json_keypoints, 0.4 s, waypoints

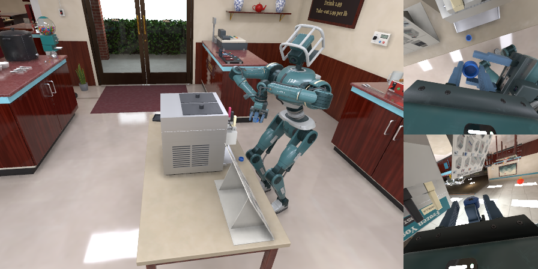R 434 156 306, 71 70 -8, -70 72 -1, 56. L 441 162 314, 4 -5 -100, -70 -71 1, 34. Base. Camera 1251 1161 944, -36 -78 -52, -92 40 3
{"right": {"points": [348.2, 72.0, 315.4, 460.2, 128.5, 306.3, 407.3, 182.6, 305.6]}, "left": {"points": [435.9, 167.0, 433.5, 421.6, 142.4, 313.9, 459.4, 180.7, 313.6]}, "base": [0.0, 0.0, 0.000]}

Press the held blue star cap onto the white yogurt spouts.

{"right": {"points": [356.3, 78.8, 315.1, 468.3, 135.4, 305.9, 415.4, 189.5, 305.2]}, "left": {"points": [435.9, 167.0, 433.9, 433.4, 154.3, 314.2, 447.8, 168.8, 314.1]}, "base": [0.1, 0.0, 0.000]}
